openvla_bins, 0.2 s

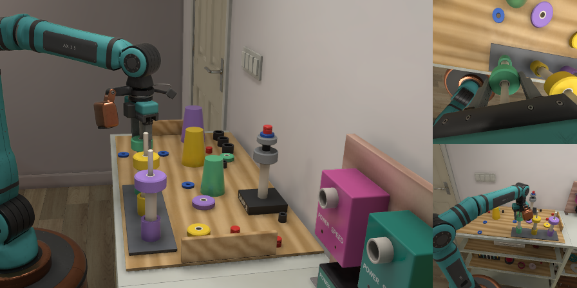R -205 -5 1330, -4 94 33, 58 29 -76, 58. Base. Camera 1436, 4 -94 -33

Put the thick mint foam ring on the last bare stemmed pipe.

128 129 128 128 128 127 164 128 128 128
